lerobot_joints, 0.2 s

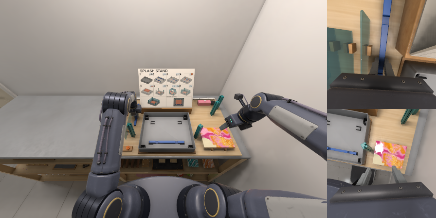R joints 10 -7 -4 114 -15 56 -25, 368 -331 261, 25 7 -97, 26 -96 0, 60. L joints -13 65 -34 64 12 53 -7, 623 226 27, 4 1 -100, 4 -100 -1, 15. Torso joints 578. Base. Head 0 47. Camera 53 -1 732, 68 0 -73, 0 -100 0
{"right_j1.pos": 9.9, "right_j2.pos": -6.9, "right_j3.pos": -4.0, "right_j4.pos": 113.8, "right_j5.pos": -14.6, "right_j6.pos": 55.7, "right_j7.pos": -25.3, "right_grip.pos": 55, "left_j1.pos": -13.3, "left_j2.pos": 65.0, "left_j3.pos": -33.7, "left_j4.pos": 63.5, "left_j5.pos": 12.4, "left_j6.pos": 53.1, "left_j7.pos": -7.1, "left_grip.pos": 14, "t1.pos": 578.2, "forward.pos": 0.0, "left.pos": 0.0, "turn_left.pos": 0.0, "pan.pos": 0.0, "tilt.pos": 47.0}

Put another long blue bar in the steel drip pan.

{"right_j1.pos": 9.9, "right_j2.pos": -6.9, "right_j3.pos": -4.0, "right_j4.pos": 113.8, "right_j5.pos": -14.6, "right_j6.pos": 55.6, "right_j7.pos": -25.4, "right_grip.pos": 55, "left_j1.pos": -14.3, "left_j2.pos": 63.1, "left_j3.pos": -34.1, "left_j4.pos": 63.8, "left_j5.pos": 11.8, "left_j6.pos": 54.8, "left_j7.pos": -6.8, "left_grip.pos": 0, "t1.pos": 578.3, "forward.pos": -0.1, "left.pos": 0.0, "turn_left.pos": 0.0, "pan.pos": 0.0, "tilt.pos": 46.9}
